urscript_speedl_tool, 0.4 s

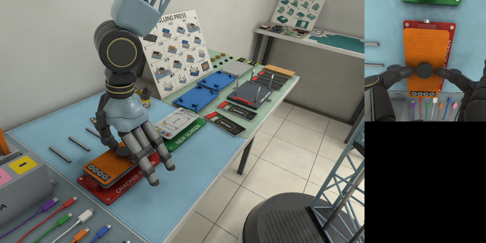R -108 437 478, 1 100 0, 82 -1 -57, 46, tips 0 -36 158, 30 124 157, 0 33 160, -30 124 157. Camera 1285, 5 56 83, 100 -10 0

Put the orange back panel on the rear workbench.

speedl(in_tool([0.000, -0.001, 0.005, 0.00, 0.00, 0.00]), a=5)
rq_move(188)
set_thumb([0.000, 0.008, 0.000])
set_index([0.000, 0.000, 0.000])
set_middle([0.000, -0.013, -0.001])
set_ring([0.000, 0.000, 0.000])
